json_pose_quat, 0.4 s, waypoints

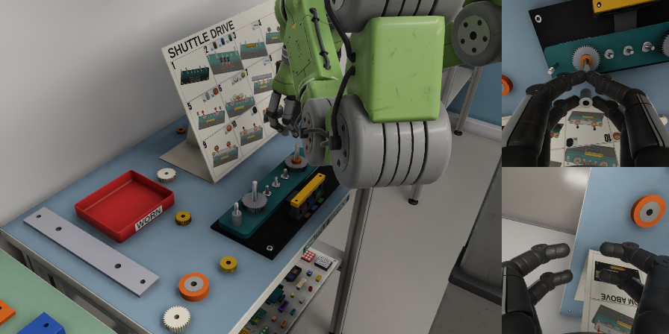R 408 -380 966, 1 0 -100, -26 96 -1, 32, tips 18 -24 131, 18 24 131, -18 24 131, -18 -24 131. L 333 -86 995, -2 1 -100, 21 98 1, 0, tips 18 7 146, 18 -6 146, -18 -14 146, -18 16 146. Base. Camera -84 683 1530, 45 -67 -59, -82 -57 2
{"right": {"position": [0.408, -0.380, 0.966], "rotation": [0.003, -0.132, 0.991, -0.002], "gripper": 0.032, "thumb": [0.018, -0.024, 0.131], "index": [0.018, 0.024, 0.131], "middle": [-0.018, 0.024, 0.131], "ring": [-0.018, -0.024, 0.131]}, "left": {"position": [0.333, -0.086, 0.995], "rotation": [0.009, -0.107, -0.994, -0.007], "gripper": 0.000, "thumb": [0.018, 0.007, 0.146], "index": [0.018, -0.006, 0.146], "middle": [-0.018, -0.014, 0.146], "ring": [-0.018, 0.016, 0.146]}, "base": [0.000, 0.000, 0.000]}

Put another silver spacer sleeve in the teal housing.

{"right": {"position": [0.409, -0.381, 0.967], "gripper": 0.031, "thumb": [0.018, -0.023, 0.132], "index": [0.018, 0.023, 0.131]}, "left": {"position": [0.294, -0.137, 0.985], "rotation": [-0.003, -0.128, -0.992, -0.003], "thumb": [0.018, 0.004, 0.145], "index": [0.018, -0.002, 0.145], "middle": [-0.018, -0.010, 0.145], "ring": [-0.018, 0.012, 0.145]}}
